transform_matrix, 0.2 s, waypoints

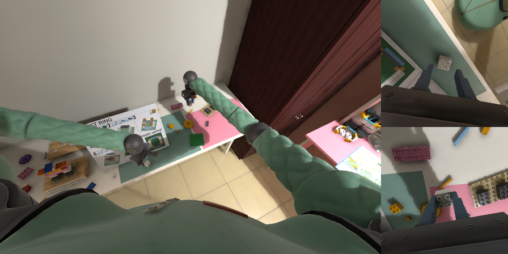R 853 74 106, 0 0 -100, 60 -80 0, 30. L 413 295 66, 0 0 -100, -93 37 0, 45. Base. Head 5 55. Camera 135 13 846, 56 5 -82, 9 -100 0
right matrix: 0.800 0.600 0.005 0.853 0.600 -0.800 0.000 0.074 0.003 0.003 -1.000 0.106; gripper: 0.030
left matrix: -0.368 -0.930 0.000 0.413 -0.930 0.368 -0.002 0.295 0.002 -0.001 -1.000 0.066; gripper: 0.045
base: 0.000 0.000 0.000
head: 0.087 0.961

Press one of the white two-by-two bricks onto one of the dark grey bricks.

right matrix: 0.756 0.654 0.004 0.860 0.654 -0.756 -0.001 0.014 0.002 0.003 -1.000 0.106; gripper: 0.000
left matrix: -0.368 -0.930 0.000 0.413 -0.930 0.368 -0.002 0.295 0.002 0.000 -1.000 0.065
